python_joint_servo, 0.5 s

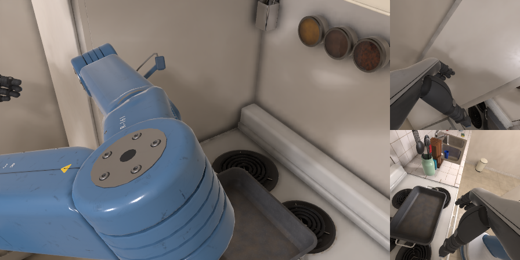R joints 34 118 -29 144 -84 98 9, 357 -562 319, 40 -8 -92, -77 -57 -28, 136, tips 21 -15 175, 30 148 177, 6 149 178, -18 150 173, -40 147 146. L joints 14 25 -15 137 48 -64 83, 590 10 306, 5 -96 -26, -99 -8 13, 136, tips 21 15 175, 30 -148 177, 6 -149 178, -18 -150 173, -40 -147 146. Torso joints 454. Camera -230 -758 911, 78 16 -61, 21 -98 0
right.servo_j([0.602, 2.053, -0.515, 2.507, -1.468, 1.716, 0.149])
right.gripper.move(0.136)
right.move_thumb(0.021, -0.015, 0.175)
right.move_index(0.030, 0.148, 0.177)
right.move_middle(0.006, 0.149, 0.178)
right.move_ring(-0.018, 0.150, 0.173)
right.move_little(-0.040, 0.147, 0.146)
left.servo_j([0.246, 0.442, -0.269, 2.395, 0.832, -1.109, 1.455])
left.gripper.move(0.136)
left.move_thumb(0.021, 0.015, 0.175)
left.move_index(0.030, -0.148, 0.177)
left.move_middle(0.006, -0.149, 0.178)
left.move_ring(-0.018, -0.150, 0.173)
left.move_little(-0.040, -0.147, 0.146)
torso.move(0.454)

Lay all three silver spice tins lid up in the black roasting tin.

right.servo_j([0.582, 2.010, -0.562, 2.394, -1.474, 1.678, 0.115])
right.gripper.move(0.125)
right.move_thumb(0.021, -0.005, 0.176)
right.move_index(0.030, 0.138, 0.178)
right.move_middle(0.006, 0.138, 0.178)
right.move_ring(-0.018, 0.139, 0.173)
right.move_little(-0.040, 0.139, 0.150)
left.servo_j([0.249, 0.440, -0.272, 2.394, 0.829, -1.112, 1.457])
